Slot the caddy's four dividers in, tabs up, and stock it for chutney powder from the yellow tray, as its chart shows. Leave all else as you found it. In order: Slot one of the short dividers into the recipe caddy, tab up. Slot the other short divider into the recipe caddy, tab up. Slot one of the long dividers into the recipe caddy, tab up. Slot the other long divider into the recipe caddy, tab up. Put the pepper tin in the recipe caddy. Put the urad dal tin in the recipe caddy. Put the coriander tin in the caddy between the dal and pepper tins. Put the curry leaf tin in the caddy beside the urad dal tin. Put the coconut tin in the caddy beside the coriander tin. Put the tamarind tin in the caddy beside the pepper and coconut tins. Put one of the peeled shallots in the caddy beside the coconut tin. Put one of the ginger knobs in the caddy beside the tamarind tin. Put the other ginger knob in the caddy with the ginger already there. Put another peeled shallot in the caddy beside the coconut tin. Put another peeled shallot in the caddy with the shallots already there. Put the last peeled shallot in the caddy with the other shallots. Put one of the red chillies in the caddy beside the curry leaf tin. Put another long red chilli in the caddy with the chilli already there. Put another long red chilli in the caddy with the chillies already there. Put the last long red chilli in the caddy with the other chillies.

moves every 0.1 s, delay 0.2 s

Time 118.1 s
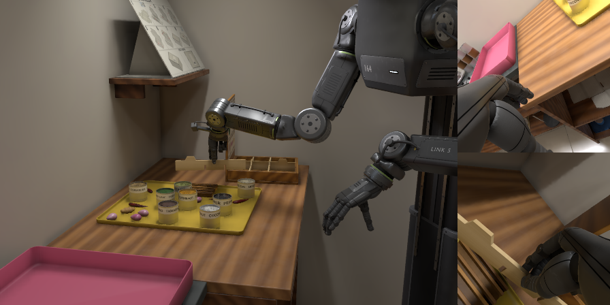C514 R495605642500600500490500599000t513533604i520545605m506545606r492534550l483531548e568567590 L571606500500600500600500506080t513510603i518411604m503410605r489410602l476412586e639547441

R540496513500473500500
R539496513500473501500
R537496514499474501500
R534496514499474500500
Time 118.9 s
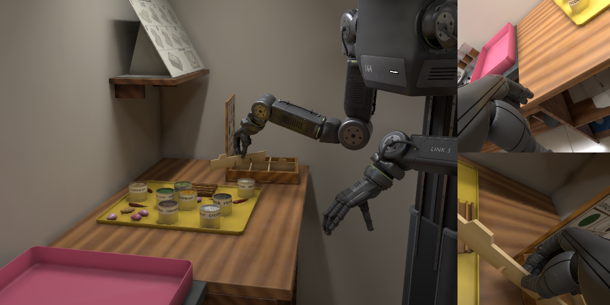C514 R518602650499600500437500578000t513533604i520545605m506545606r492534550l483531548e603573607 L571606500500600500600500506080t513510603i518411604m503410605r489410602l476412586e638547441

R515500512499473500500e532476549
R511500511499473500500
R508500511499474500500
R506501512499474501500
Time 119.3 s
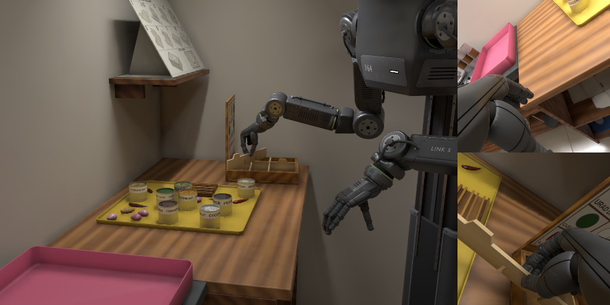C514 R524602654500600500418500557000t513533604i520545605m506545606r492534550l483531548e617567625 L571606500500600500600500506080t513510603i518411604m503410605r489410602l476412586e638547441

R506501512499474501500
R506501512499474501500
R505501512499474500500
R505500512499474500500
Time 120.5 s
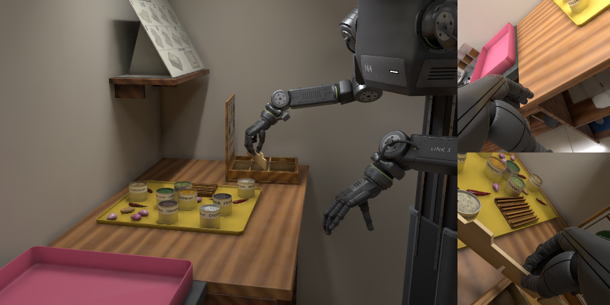C514 R530604665501600498403500475000t513533604i520545605m506545606r492534550l483531548e621543656 L571606500500600500600500506080t513510603i518411604m503410605r489410602l476412586e638547441

R505500511500473500500
R505500511500474500500
R505500511500474500500
R505500511500474500500
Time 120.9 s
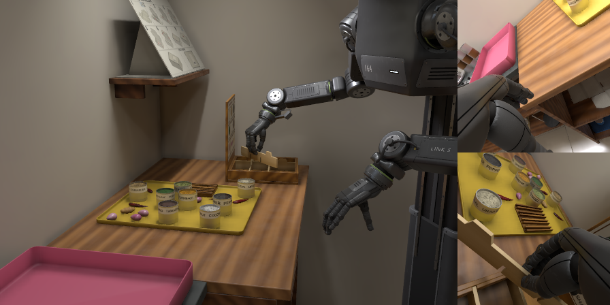C514 R531604668502600497414500449000t513533604i520545605m506545606r492534550l483531548e616541660 L571606500500600500600500506080t513510603i518411604m503410605r489410602l476412586e638547441

R505500510500473500500e475488512
R505501510500473500500e474481516
R505501511500473500500e471475518
R505500511500474500500e469474517
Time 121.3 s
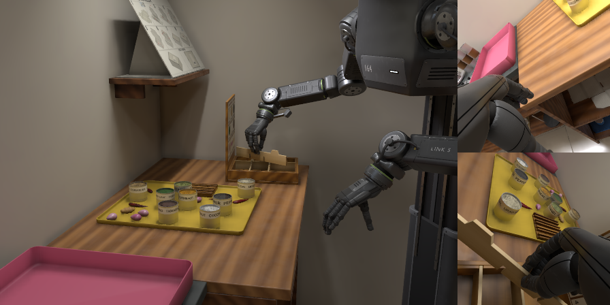C514 R532604672502600498432500427000t513533604i520545605m506545606r492534550l483531548e609539663 L571606500500600500600500506080t513510603i518411604m503410605r489410602l476412586e638547441

R505500512500474500500e467474514
R506500511500474499500e466477511
R505500511500474499500e466481507
R505501510500476500500e469486504
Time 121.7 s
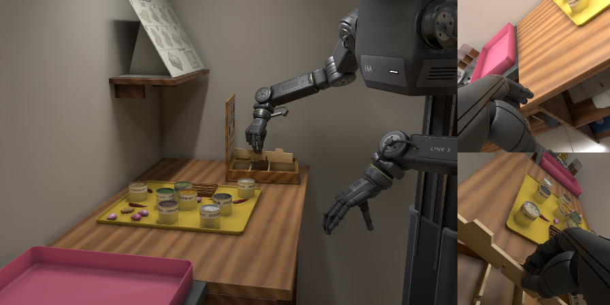C514 R534605675503600498456500410000t513533604i520545605m506545606r492534550l483531548e600532668 L571606500500600500600500506080t513510603i518411604m503410605r489410602l476412586e638547441

R504506508500481500500e473493500
R503512506500487500500e477501496
R502511503e484503496
hold
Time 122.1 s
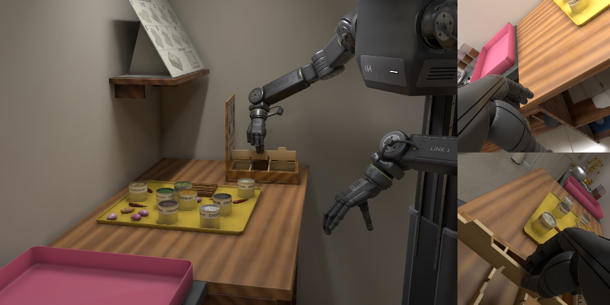C514 R535606679503600499480499402000t513533604i520545605m506545606r492534550l483531548e590527670 L571606500500600500600500506080t513510603i518411604m503410605r489410602l476412586e638547441

hold
hold
hold
hold
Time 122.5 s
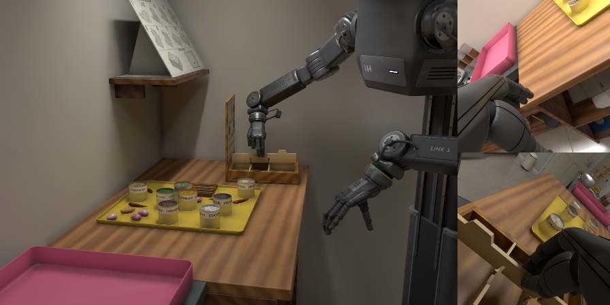C514 R535609680504600499486499401000t513533604i520545605m506545606r492534550l483531548e586528669 L571606500500600500600500506080t513510603i518411604m503410605r489410602l476412586e638547441

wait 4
R502502499
R503504500499499500500
R503506500e494503497
R502505500e493501498
R501504500e494499499
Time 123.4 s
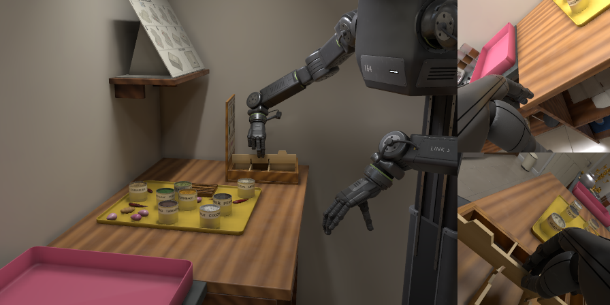C514 R536610680504600498487499401000t513533604i520545605m506545606r492534550l483531548e586528668 L571606500500600500600500506080t513510603i518411604m503410605r489410602l476412586e638547441

Re495499500
R501502499
R500502498
R500502498e496499500
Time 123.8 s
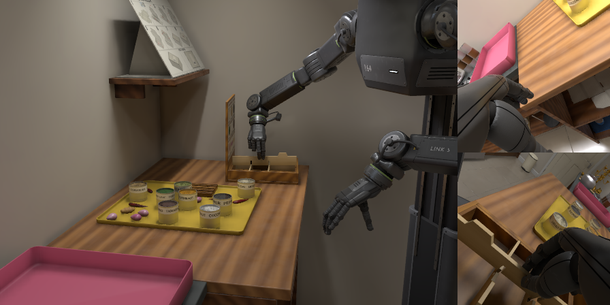C514 R536612680504600498487498401000t513533604i520545605m506545606r492534550l483531548e584528668 L571606500500600500600500506080t513510603i518411604m503410605r489410602l476412586e638547441

R500502499500500501500e496498500
R500502500e496497500
R500502501500500502500e497498500
R501502500
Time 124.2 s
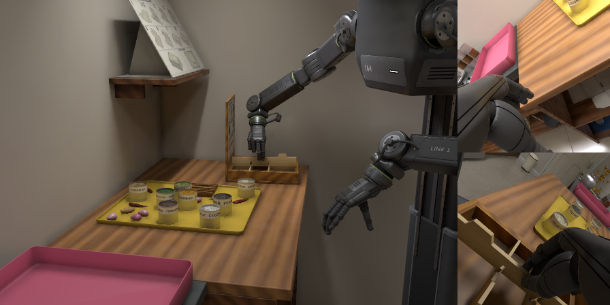C514 R536612679503600498487498401000t513533604i520545605m506545606r492534550l483531548e583528668 L571606500500600500600500506080t513510603i518411604m503410605r489410602l476412586e638547441

R502501499500500502500
R502501499
R502502499501500502500
hold
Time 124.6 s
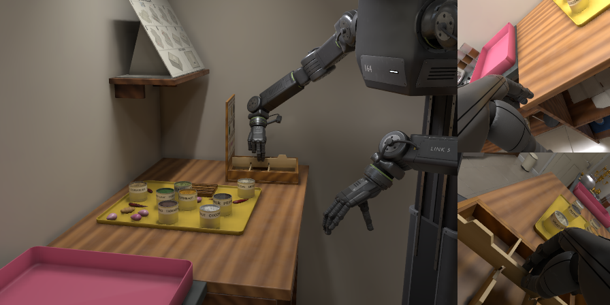C514 R536613680502600498487498401000t513533604i520545605m506545606r492534550l483531548e582528668 L571606500500600500600500506080t513510603i518411604m503410605r489410602l476412586e638547441

hold
hold
hold
hold
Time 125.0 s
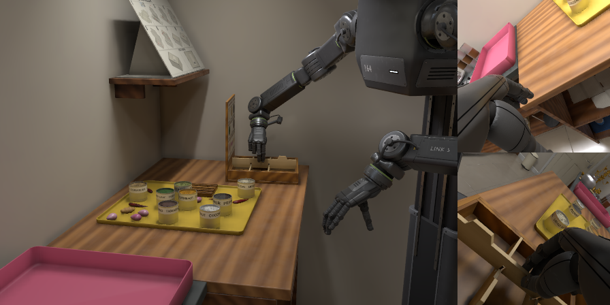C514 R536614680500600499487499401000t513533604i520545605m506545606r492534550l483531548e583528668 L571606500500600500600500506080t513510603i518411604m503410605r489410602l476412586e638547441

R501500499
R501503499
R501506499
R501507499
R500508499
R501508499
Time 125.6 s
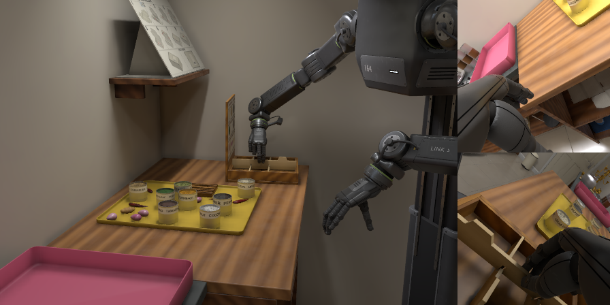C514 R536615680500600498487499401000t513533604i520545605m506545606r492534550l483531548e583529668 L571606500500600500600500506080t513510603i518411604m503410605r489410602l476412586e638547441

R501509499500500499500
R501509499
R501509499
R501507499500500500500
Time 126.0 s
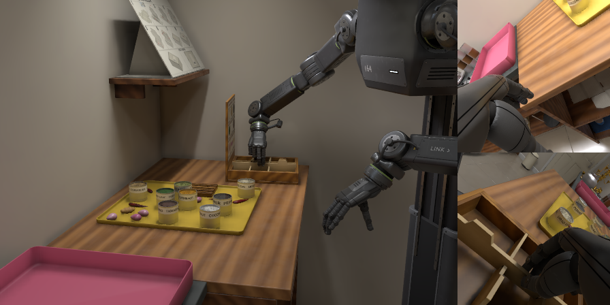C514 R536618680501600498487498401000t513533604i520545605m506545606r492534550l483531548e582532666 L571606500500600500600500506080t513510603i518411604m503410605r489410602l476412586e638547441

R501505499500500501500
hold
hold
hold
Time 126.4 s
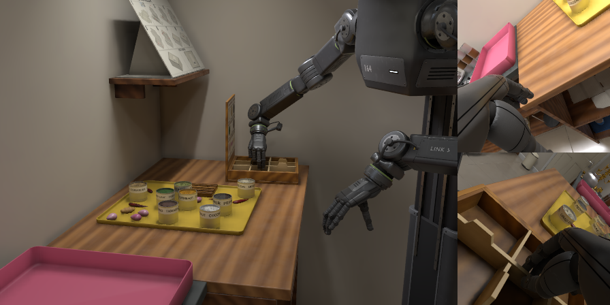C514 R536621680501600498487498401000t513533604i520545605m506545606r492534550l483531548e580534664 L571606500500600500600500506080t513510603i518411604m503410605r489410602l476412586e638547441

hold
R500500500t501509497i499495498m499495498l500499501
Rt500501500i500500501m500499500l500500501
Rt500499500i500501500m500501500l500501500
R501499499t500499500i500502500m500502500l500501499
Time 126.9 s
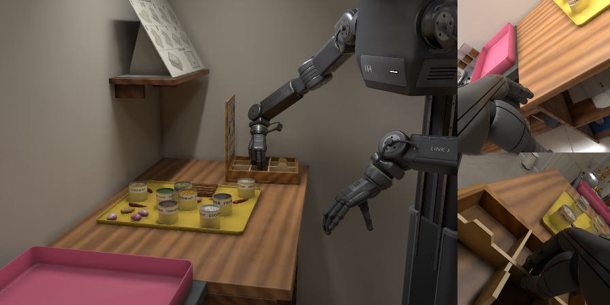C514 R536621680500600498487498401001t513532605i520545605m505545606r492534550l483530549e579535663 L571606500500600500600500506080t513510603i518411604m503410605r489410602l476412586e638547441

Rt500498499i500502499m500502499
R501496499t500498500i500503500m500503500
R501490500t500492500i500508500m500508500r500500502l500500501
R501483500t500493500m500508500r500500503
